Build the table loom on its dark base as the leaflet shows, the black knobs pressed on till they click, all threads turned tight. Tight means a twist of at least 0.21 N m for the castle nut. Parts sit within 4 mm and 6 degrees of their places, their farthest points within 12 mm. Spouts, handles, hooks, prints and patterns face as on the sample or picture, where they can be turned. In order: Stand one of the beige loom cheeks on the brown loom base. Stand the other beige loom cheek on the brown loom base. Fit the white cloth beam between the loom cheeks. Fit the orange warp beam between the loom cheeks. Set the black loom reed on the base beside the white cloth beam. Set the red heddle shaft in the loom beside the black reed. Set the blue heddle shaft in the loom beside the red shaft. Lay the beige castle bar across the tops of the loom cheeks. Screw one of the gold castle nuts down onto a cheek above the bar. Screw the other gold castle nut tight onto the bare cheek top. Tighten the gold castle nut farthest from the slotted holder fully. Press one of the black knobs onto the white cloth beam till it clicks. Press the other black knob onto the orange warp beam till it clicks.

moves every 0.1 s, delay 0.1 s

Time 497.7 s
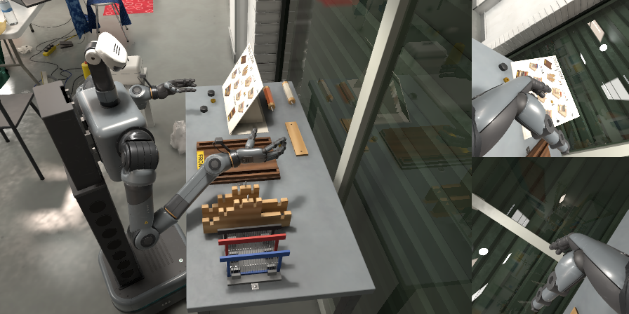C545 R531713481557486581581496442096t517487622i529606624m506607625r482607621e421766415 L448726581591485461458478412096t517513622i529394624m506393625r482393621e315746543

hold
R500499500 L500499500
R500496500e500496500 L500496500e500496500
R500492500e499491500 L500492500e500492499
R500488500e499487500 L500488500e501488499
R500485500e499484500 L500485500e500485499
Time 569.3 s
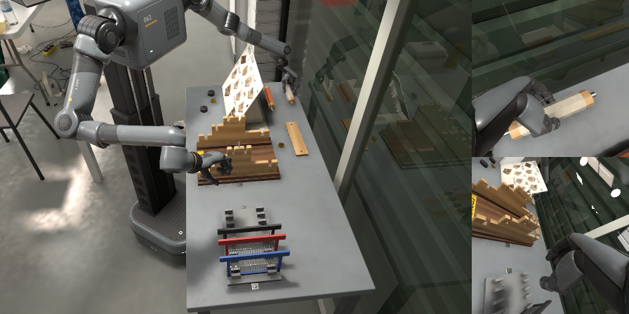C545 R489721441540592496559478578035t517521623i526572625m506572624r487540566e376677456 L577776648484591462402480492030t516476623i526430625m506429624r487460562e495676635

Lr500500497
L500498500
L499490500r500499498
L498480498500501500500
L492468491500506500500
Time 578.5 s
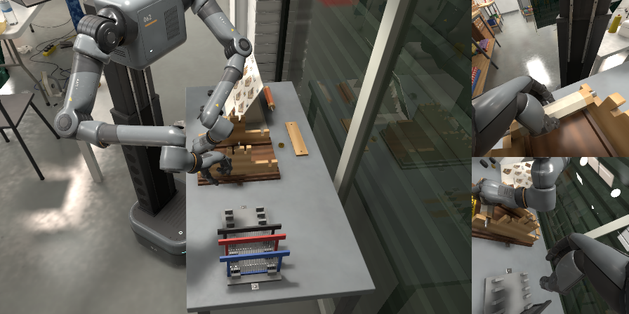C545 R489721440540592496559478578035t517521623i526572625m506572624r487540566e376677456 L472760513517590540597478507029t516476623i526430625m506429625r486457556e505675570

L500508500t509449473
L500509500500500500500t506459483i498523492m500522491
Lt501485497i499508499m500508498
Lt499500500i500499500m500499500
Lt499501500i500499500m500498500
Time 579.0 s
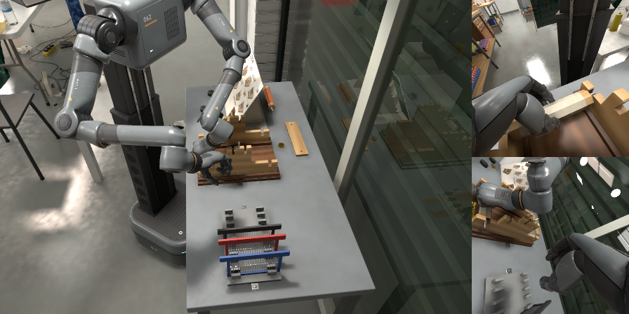C545 R489721441540592496559478578035t517521623i526572625m506572624r487540566e376677456 L472763513517590540597478507030t517477624i526430625m506429624r486457556e504676570

Li500498500m500498500
Lt500501499i500498500m500498500
Lt500506499i500495500m500495500r500501502
Lt500512499i501489499m500490500r500501505
Lt501509500i501491499r500501505
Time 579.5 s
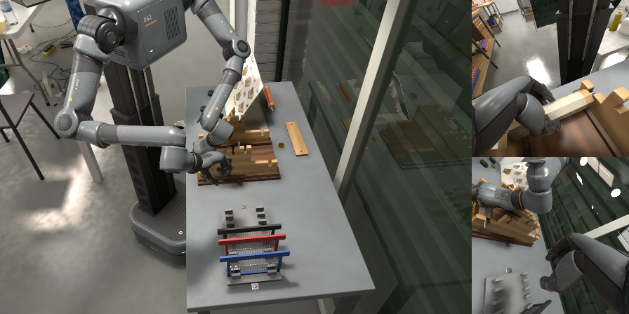C545 R489721440540592496559478578035t517521623i526572625m506572624r487540566e376677456 L472763513518590540597478507038t516480623i526426625m506426625r486457557e504676570

Lt501504501i500496500m500496500r500501505
Lr500501505
L500499500m500501500r500501504
Lt500499500r500501503
L500498500
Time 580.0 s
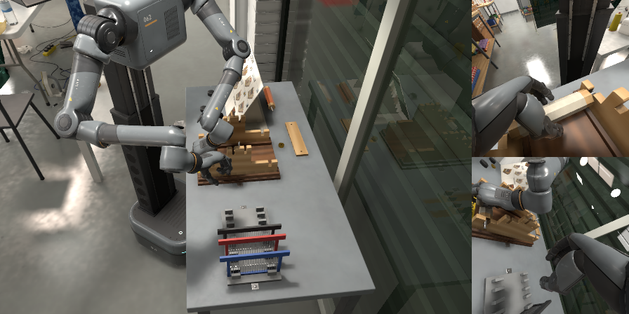C545 R489721440540592496559478578035t517521623i526572625m506572624r487540566e376677456 L472763513518590540597478507053t517488624i527419625m506418625r487459565e504676570

hold
Lr500500501
hold
hold
L500492501
L501484501
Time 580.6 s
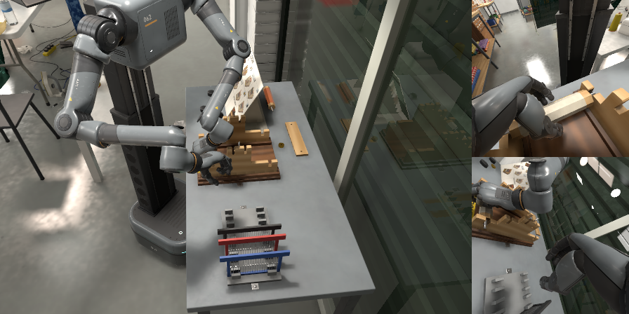C545 R489721440540592496559478578035t517521623i526572625m506572624r487540566e376677456 L472762513518590540597478507052t517487624i527419625m506419625r487460567e504676570

L503473501
L506464502t500503500i500497500m500497500e518485508
L514459503499500500500
L521458505498501501500m500498500
L525457506498501502500
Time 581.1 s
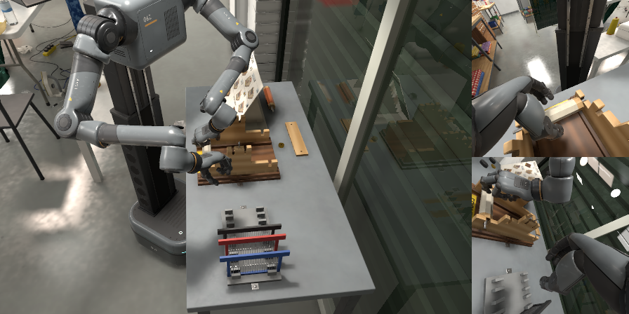C545 R489721440540592496559478578035t517521623i526572625m506572624r487540566e376677456 L477744514518591538597478507057t517490624i527416625m506416625r487460567e512669574

L527456507498500501500
L527456506498500501500
L527456506498500501500
L527456506498500501500
L527457507498501502500
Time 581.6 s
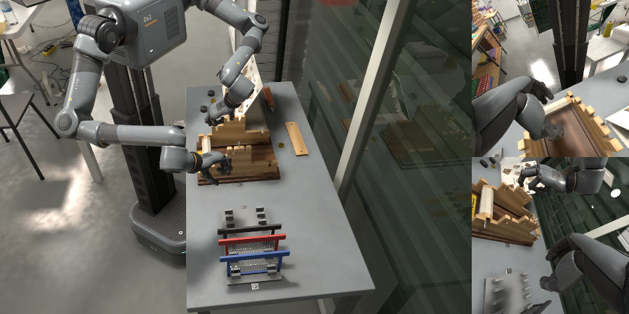C545 R489721441540592496559478578035t517521623i526572625m506572624r487540566e376677456 L491720517516593533598481508058t517490624i527416625m506416625r487460567e522658585

L527460510
L527465514499500501500e510479519
L527475522498500501500e508481527
L527483530497500501500
L526492537498500501500
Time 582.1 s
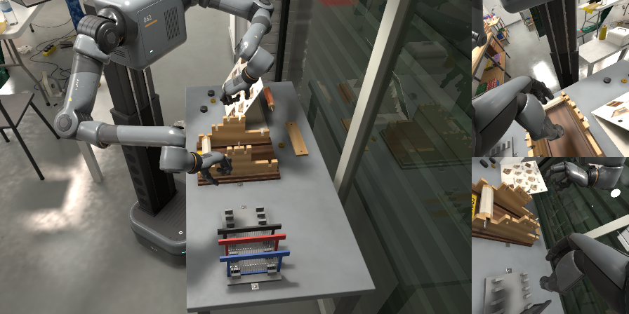C545 R489721440540592496559478578035t517521623i526572625m506572624r487540566e376677456 L506701525514595528598484508058t517490624i527416625m506416625r487460567e528647596

L526498542498500501500
L527500544498500502500
L527500544498500502500
L527500544498501501500
L527500544498501501500
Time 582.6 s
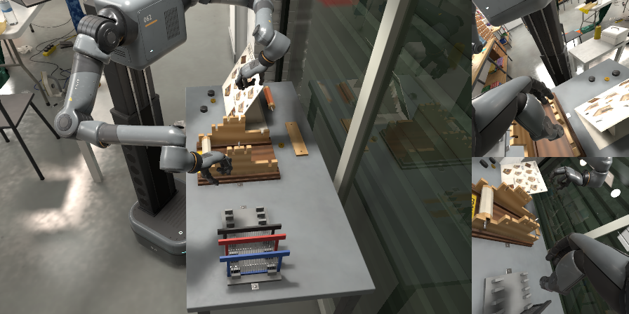C545 R489721441540592496559478578035t517521623i526572625m506572624r487540566e376677456 L520700546511596524599486509058t517490624i527416625m506416625r487460567e526641620

L527500543498500501500e488480531
L526500543498500501500e487478529
L527500544498500501500
L527500544498500501500
L527500543498500501500
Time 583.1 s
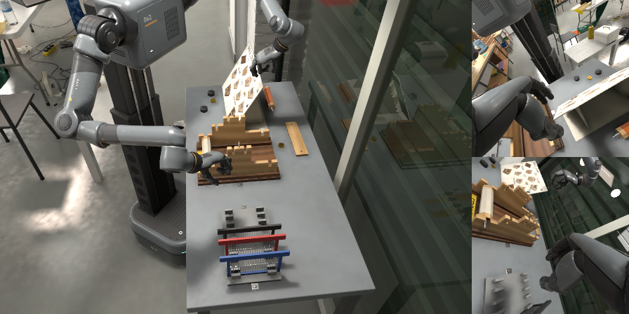C545 R489721441540592496559478578035t517521623i526572625m506572624r487540566e376677456 L537700573509598519599489509058t517490624i527416625m506416625r487460567e519630637

L527500543498500501500
L527500543498500501500
L526501543498500501500
L522506540498500501500
L518512536498500501500
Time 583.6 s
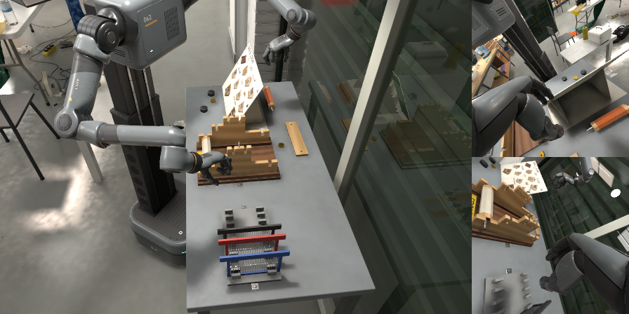C545 R489721441540592496559478578035t517521623i526572625m506572624r487540566e376677456 L551700597507599514599492509058t517490624i527416625m506416625r487460567e512624645

L510520530498501501500
L504527525498501500500
L499534521498500500500
L496537519498500501500
L495538518498500501500e499511500
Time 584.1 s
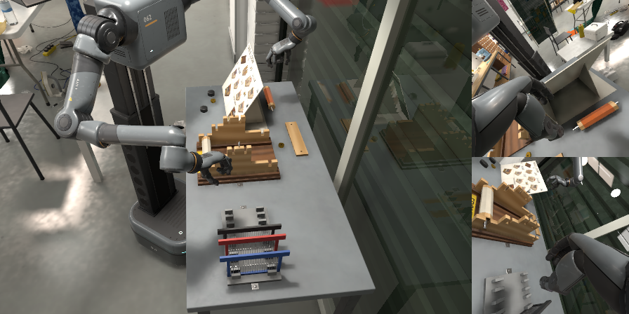C545 R489721441540592496559478578035t517521623i526572625m506572624r487540566e376677456 L555715612505599510599494508058t517490624i527416625m506416625r487460567e511627647

L495538518498500500500e499511500
L495538518497500500500e500514499
L495538519
L496537519498500500500
L495538518498500501500
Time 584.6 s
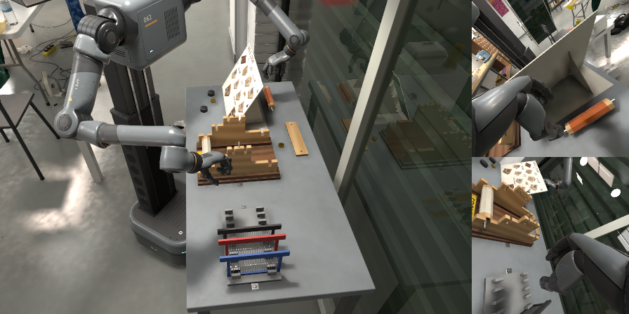C545 R489721440540592496559478578035t517521623i526572625m506572624r487540566e376677456 L552736623503600506600496508058t517490624i527416625m506416625r487460567e510635646

L495538518498500501500
L496538519498500500500
L496535518498500500500
L496531515498500500500
L497522511
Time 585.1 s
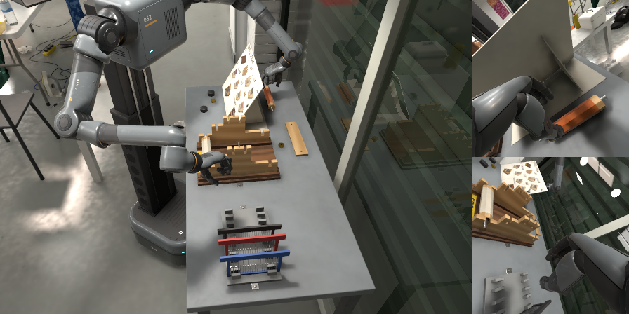C545 R489721441540592496559478578035t517521623i526572625m506572624r487540566e376677456 L550757633501600501600499508058t517490624i527416625m506416625r487460567e510648642

L498513506499500500500
L499506502
L500502501
hold
hold
hold
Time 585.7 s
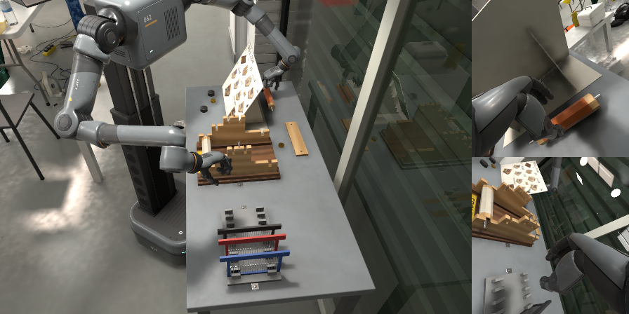C545 R489721441540592496559478578035t517521623i526572625m506572624r487540566e376677456 L549762635501600500600499508058t517490624i527416625m506416625r487460567e509654640

L500503500t500499500
L500508500t501485499i500507500m500507499r500500499
L501514499t500497500i500502500m500502500r500500499
L502519500t500490499i500505499m500505499
L501522500t499505500i500500499m500500501r500500501
L501521500500500499500r500500501
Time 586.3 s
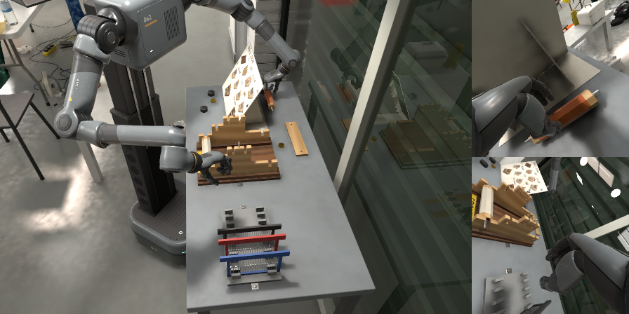C545 R489721441540592496559478578035t517521623i526572625m506572624r487540566e376677456 L549768635501600500600499508046t517483623i527420625m506420624r487460566e510660635

L502517500i500499500m500499500
L501512500i500500501
L500506499
hold
L500500501
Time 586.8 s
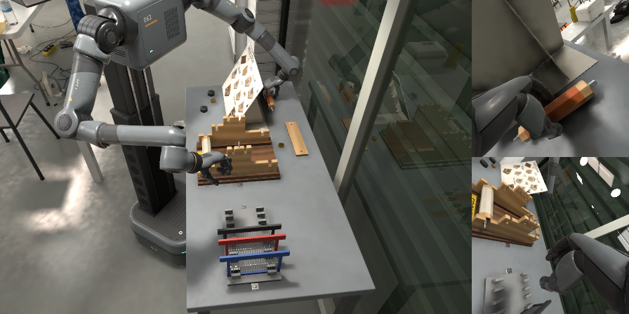C545 R489721440540592496559478578035t517521623i526572625m506572624r487540566e376677456 L550776635501600500600499508050t516487623i527420625m506420624r487460567e511668625

Lt500497500i500503499m500502500
Lt500491500i499508499m500508500
Lt500488500i499512500m500511500
Lt500489500i499511500m500511500
Lt501490500i499511500m500511500
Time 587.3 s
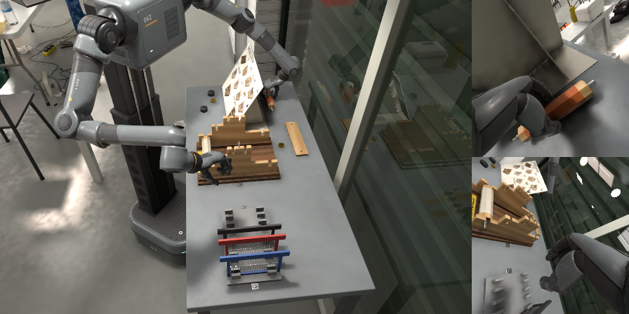C545 R489721441540592496559478578035t517521623i526572625m506572624r487540566e376677456 L550776635502600500600498508036t516480623i526428624m506427624r487460567e511668625

Lt501491498i500504499m500503499r500500499
Lt504469490i499513496m500511495r500500497
Lt507451476i498522491m500520489
Lt508449472i498526489m500524488r500500497
Lt508448471i498530488m500528487r500500497
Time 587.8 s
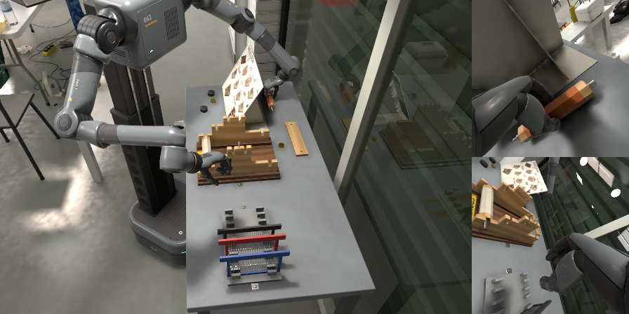C545 R489721441540592496559478578035t517521623i526572625m506572624r487540566e376677456 L550776635502600500600498508030t516476623i526430625m506430624r487460565e510668625

Lt508449472r500500497
Lr500500497
Lr500500497
L500498500
L500491499t510449471r500499497
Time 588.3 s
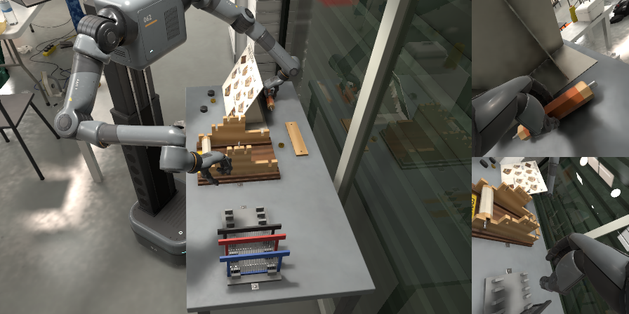C545 R489721441540592496559478578035t517521623i526572625m506572624r487540566e376677456 L550776635502600500600498508029t515475623i526430625m506430625r487460560e511668625

L501483496
L503479482e504479518
L505478466r500499499
L507478457
L508479453
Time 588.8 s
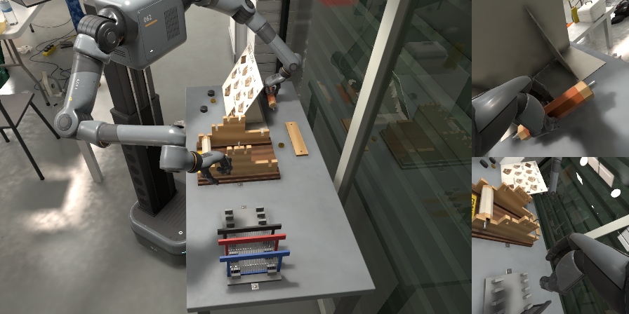C545 R489721441540592496559478578035t517521623i526572625m506572624r487540566e376678456 L551768627502600500600498508029t515475623i526430625m506430625r487458557e512659633

L508480453
L509480454
L509480454
L508480453
L508480453e511496482
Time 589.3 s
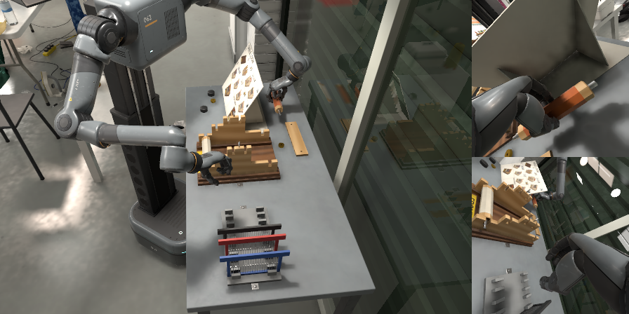C545 R489721441540592496559478578035t517521623i526572625m506572624r487540566e376677456 L556757601502600500600498509029t515475623i526430625m506430625r487458557e516656629

L508480453
L504483453
L499487453
L494491453500500500500
L489495453
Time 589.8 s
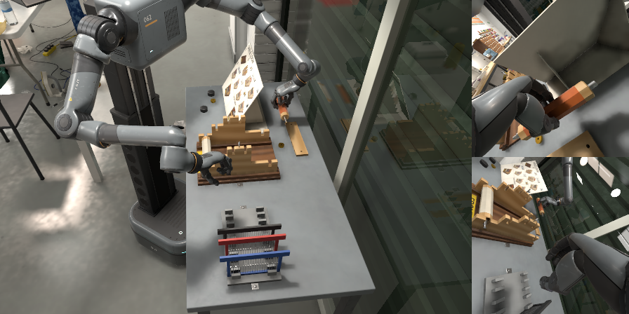C545 R489721440540592496559478578035t517521623i526572625m506572624r487540566e376677456 L558748577502600500600498509029t515475623i526430625m506430625r487458557e521655618

L485498452e504504478
L483499452
L483499452
L482500452
L482499452t511449471m500529486r500499500
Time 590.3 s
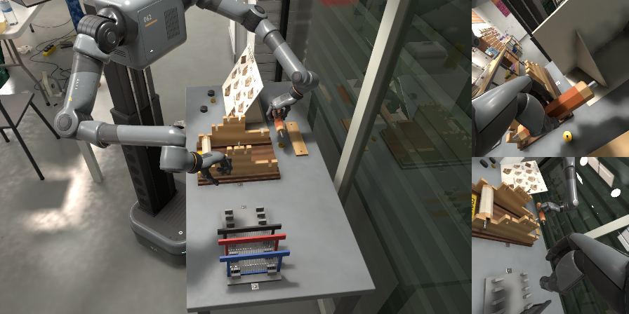C545 R489721440540592496559478578035t517521623i526572625m506572624r487540566e376677456 L551746551502600500600498509029t515475623i526430625m506430625r487458557e522659605

L480499454
L477499458e499503476
L475500464
L482504477
L491509490
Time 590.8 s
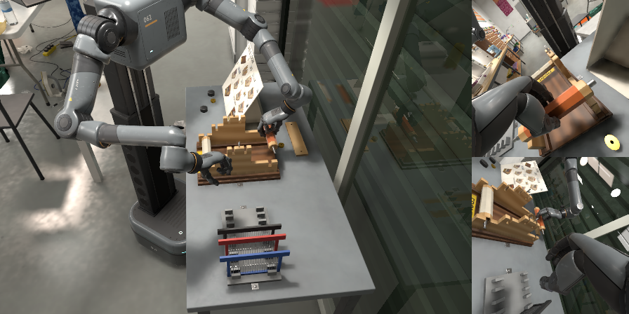C545 R489721440540592496559478578035t517521623i526572625m506572624r487540566e376677456 L538746524502600500600498509029t517476623i526430625m506430624r486457557e521662591

L497511497
L500509500
L501505501
L500502500
hold
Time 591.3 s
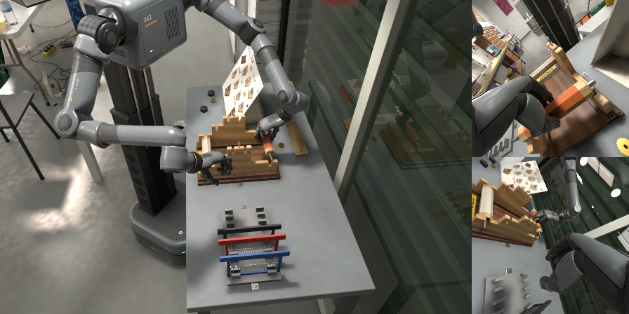C545 R489721441540592496559478578035t517521623i526572625m506572624r487540566e376677456 L536751521502600500600498509029t517476623i526430625m506430624r486457557e519664587

hold
hold
hold
L500500500
L500502499
L500505498
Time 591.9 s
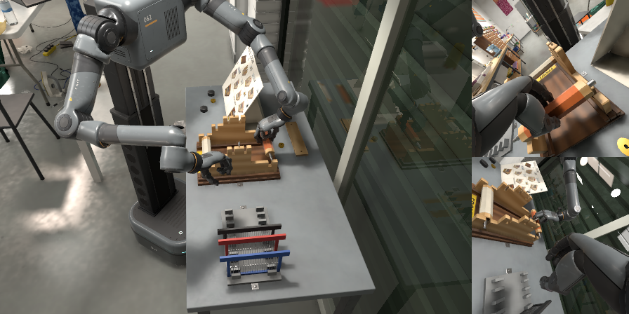C545 R489721441540592496559478578035t517521623i526572625m506572624r487540566e376677456 L536751521502600499600498509029t517476623i526430625m506430624r486457557e519664587

L500508499499501500500
L500511499
L500513500
L500512500
L499510500
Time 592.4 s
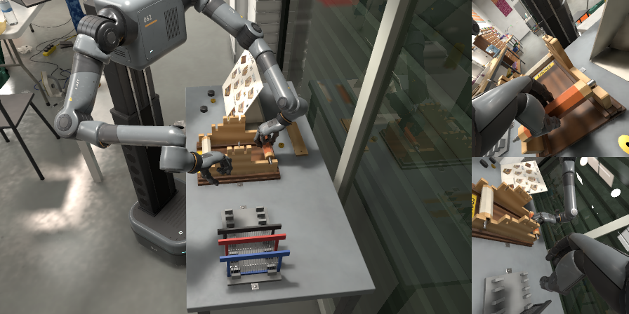C545 R489721440540592496559478578035t517521623i526572625m506572624r487540566e376677456 L536757520502600499600498508029t517476623i526430625m506430624r486457557e517666583

L500505500
hold
hold
hold
L500503500
L500507500
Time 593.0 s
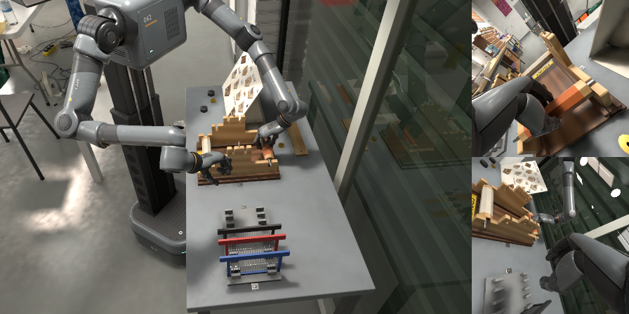C545 R489721440540592496559478578035t517521623i526572625m506572624r487540566e376677456 L536759520502600499600498508029t517476623i526430625m506430624r486457557e516667581

L500508500
L499508500t506459482i498523492m500522490
Lt502485496i499508498m500508497
L500501500t500501500i500499500m500499500
Lt500501500
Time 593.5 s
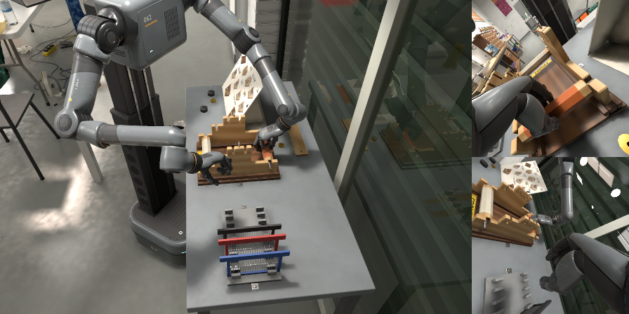C545 R489721440540592496559478578035t517521623i526572625m506572624r487540566e376677456 L536763520502600499600498508030t517477623i526430625m506430624r486457557e514668578

Lt500501500i500498500m500498500
Lt500501500i500498500m500498500
L500500500t500505500i501495500m500495500r500501501
Lt500511500i501490500m500490500r500501505
Lt500509500i501491500m500491500r500503507
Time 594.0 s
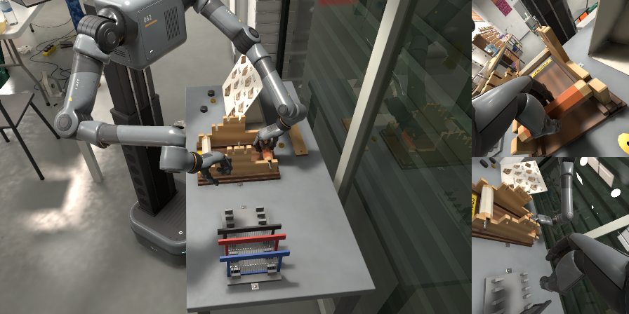C545 R489721440540592496559478578035t517521623i526572625m506572624r487540566e376677456 L536763520502600499600498508036t517479624i526427625m506427625r486457557e514668578

Lt500505500i500495500m500496500r500502507
Li500499500r500501505
Lt500499500i500501500r500500503
hold
hold
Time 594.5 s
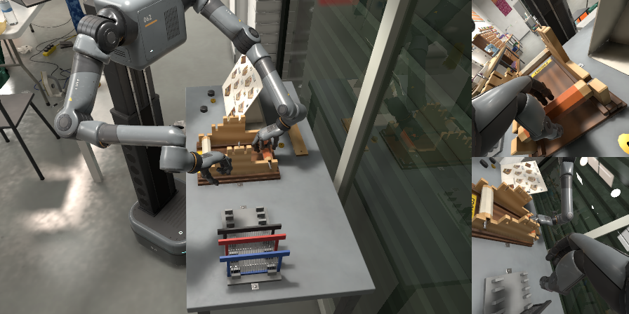C545 R489721440540592496559478578035t517521623i526572625m506572624r487540566e376677456 L536763520502600499600498508053t517488624i527418625m506419625r487460566e514668578

L500499500
L500498500
L500498500
hold
hold
R501501498502504500500t500502500i500497500m500498500 L500493500
